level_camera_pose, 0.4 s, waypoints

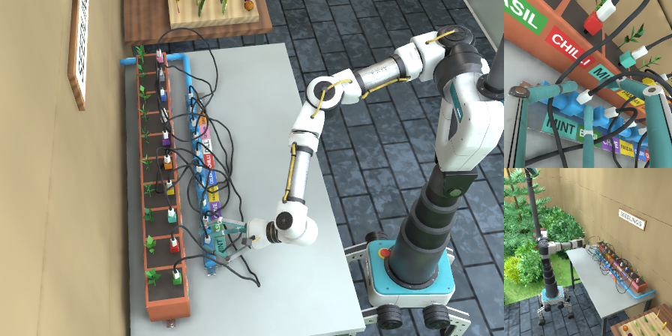R -127 1428 877, -88 44 18, 5 -30 95, 41, tips 0 -26 200, 26 11 200, -23 14 200. Base. Camera 2294, 0 78 62, 100 0 0
R468857469412544518505470595041t500500500i500500500m500500500 B500500500

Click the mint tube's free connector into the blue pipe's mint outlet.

R473854468412544518511482598031t500506500i494500500m505495500
